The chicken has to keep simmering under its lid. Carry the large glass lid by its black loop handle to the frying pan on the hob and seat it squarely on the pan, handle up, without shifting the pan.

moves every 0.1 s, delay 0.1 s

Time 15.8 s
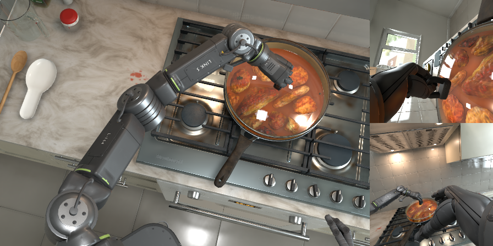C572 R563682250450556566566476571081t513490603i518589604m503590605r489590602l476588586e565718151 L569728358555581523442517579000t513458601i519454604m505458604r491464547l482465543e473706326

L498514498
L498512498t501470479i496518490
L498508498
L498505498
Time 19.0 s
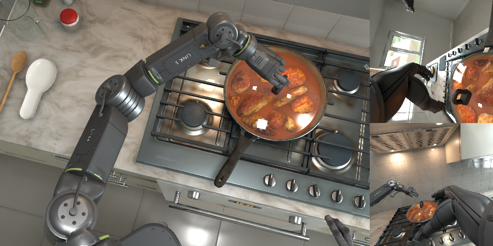C572 R563682250450556566566476571081t513490603i518589604m503590605r489590602l476588586e565718151 L557710352555581520442520579060t512497604i520424605m505425605r491466555l482466549e459703331

L486486489
hold
hold
hold
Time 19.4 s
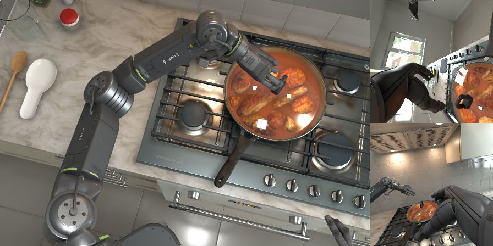C572 R563682250450556566566476571081t513490603i518589604m503590605r489590602l476588586e565718151 L551704348555581520442521579060t512497604i520424605m505425605r491466555l482466549e453702333

hold
hold
hold
L499500500
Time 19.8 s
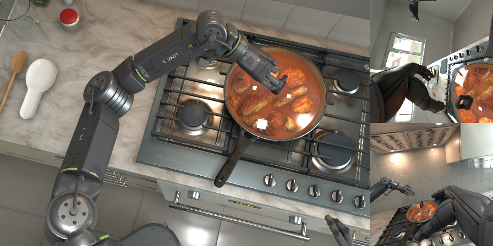C572 R563682250450556566566476571081t513490603i518589604m503590605r489590602l476588586e565718151 L551704348555581519442521579060t512497604i520424605m505425605r491466555l482466549e453702333

hold
hold
hold
L499499499
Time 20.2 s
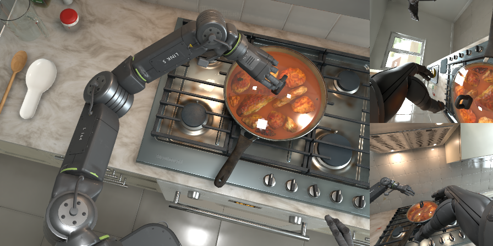C572 R563682250450556566566476571081t513490603i518589604m503590605r489590602l476588586e565718151 L551704348555581519442521579060t512497604i520424605m505425605r491466555l482466549e453702333

hold
hold
hold
hold
